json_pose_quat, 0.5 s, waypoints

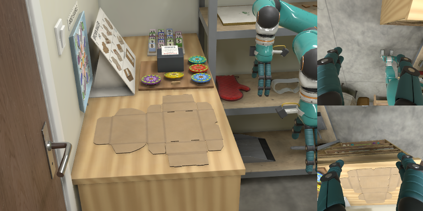R 473 -55 153, 6 0 -100, 0 100 0, 126, tips 0 -72 146, 12 71 147, -12 71 147. L 463 394 182, 0 0 -100, 0 -100 0, 126, tips 0 73 146, 12 -73 147, -12 -73 147. Base. Camera 820 1253 801, 0 -88 -48, -100 2 -4
{"right": {"position": [0.473, -0.055, 0.153], "rotation": [0.028, 0.001, 1.000, 0.000], "gripper": 0.126, "thumb": [0.000, -0.072, 0.146], "index": [0.012, 0.071, 0.147], "middle": [-0.012, 0.071, 0.147]}, "left": {"position": [0.463, 0.394, 0.182], "rotation": [0.000, 1.000, 0.000, 0.000], "gripper": 0.126, "thumb": [0.000, 0.073, 0.146], "index": [0.012, -0.073, 0.147], "middle": [-0.012, -0.073, 0.147]}, "base": [0.000, 0.000, 0.000]}

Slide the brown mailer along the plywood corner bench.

{"right": {"position": [0.591, -0.127, 0.133], "rotation": [0.113, 0.004, 0.994, 0.001], "gripper": 0.089, "thumb": [0.000, -0.056, 0.146], "index": [0.012, 0.049, 0.147], "middle": [-0.012, 0.049, 0.147]}, "left": {"position": [0.464, 0.395, 0.182], "gripper": 0.112, "thumb": [0.000, 0.065, 0.146], "index": [0.012, -0.064, 0.147], "middle": [-0.012, -0.064, 0.147]}}
